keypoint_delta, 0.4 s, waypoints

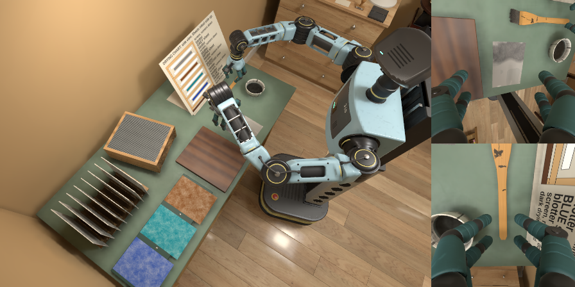R 129 956 873, 1 100 2, -84 0 54, 31, tips 18 -24 131, 19 24 131, -19 24 131, -19 -24 131. L 82 842 565, 19 94 29, 51 -34 79, 100, tips 19 58 131, 19 -58 131, -19 -59 131, -19 58 131. Base. Camera 1853, 3 89 45, 100 -4 0

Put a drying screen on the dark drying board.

R500482500504500497497500502t500500500i500500500m500500501r500499501 L500500500502498504498502497t500500500i500500500m500500500r500500500 B500500500
